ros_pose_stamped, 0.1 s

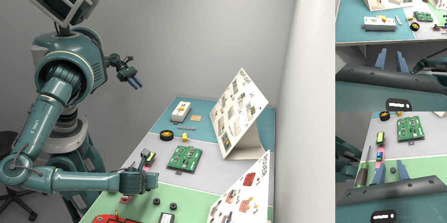R 297 -329 69, 25 78 -56, 95 -30 1, 32. L 293 370 138, 59 -58 -57, -70 -71 1, 27. Base. Camera 275 -1148 732, 11 89 -45, 99 -12 -1
right_pose: {position: {x: 0.2967, y: -0.3288, z: 0.0690}, orientation: {x: -0.711, y: -0.526, z: -0.380, w: 0.271}}
right_gripper: {position: 0.0322}
left_pose: {position: {x: 0.2930, y: 0.3698, z: 0.1376}, orientation: {x: 0.820, y: -0.334, z: 0.430, w: 0.178}}
left_gripper: {position: 0.0272}
base: {forward: 0.0000, left: 0.0000, turn_left: 0.000}

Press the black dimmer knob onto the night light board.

right_pose: {position: {x: 0.2952, y: -0.3304, z: 0.0530}, orientation: {x: -0.710, y: -0.528, z: -0.378, w: 0.271}}
left_pose: {position: {x: 0.2931, y: 0.3698, z: 0.1378}, orientation: {x: 0.820, y: -0.334, z: 0.430, w: 0.178}}
